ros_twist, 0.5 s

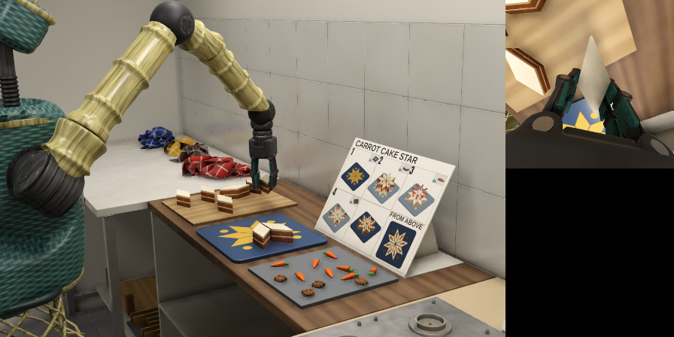R 803 18 103, 1 0 -100, 67 -75 1, 42. Base. Camera -271 -1744 677, 49 84 -25, 86 -51 -4

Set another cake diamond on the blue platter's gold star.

twist: {linear: {x: -0.169, y: -0.158, z: -0.009}, angular: {x: 0.00, y: 0.00, z: -0.59}}
gripper: {position: 0.041}
cmd_vel: {linear: {x: 0.000, y: 0.000}, angular: {z: 0.000}}
